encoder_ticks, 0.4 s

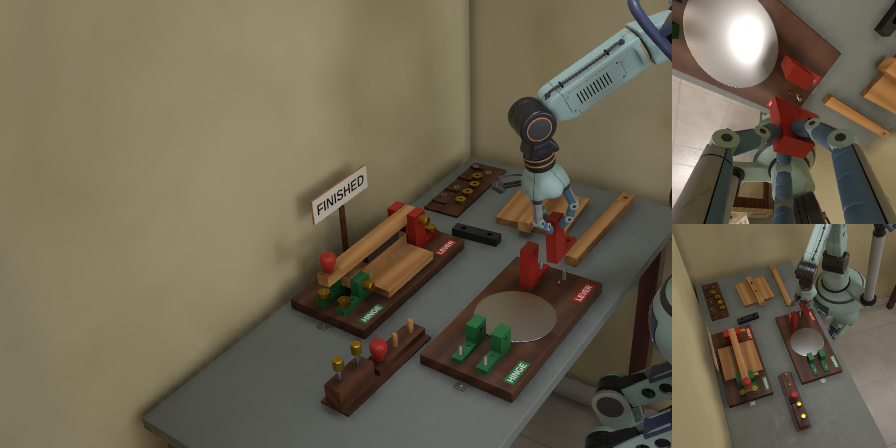R joints -29 -7 118 -8 72 139, 253 120 210, -17 -15 -97, -26 -95 19, 19, tips 0 -15 145, 18 9 147, -15 9 146. Torso joints 181. Base. Camera 45 1612 1150, 36 -77 -52, -92 -37 -9
1720,1964,3396,1954,2872,3625,19,0,-15,145,18,9,147,-15,9,146,181,0,0,2048

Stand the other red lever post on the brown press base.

1727,2004,3448,1957,2776,3633,4,0,-6,141,-2,1,137,1,3,138,181,0,0,2048
